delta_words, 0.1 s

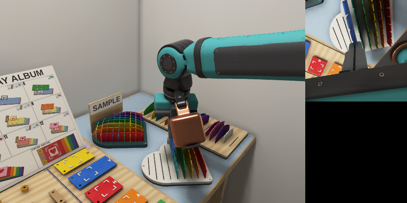R 69 365 547, 0 100 8, 100 -1 4, 1. Base. Camera 482, 1 44 90, 100 -3 0

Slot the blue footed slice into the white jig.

R left 3 down 43 near 14 ccw 2 close 1 B500500500
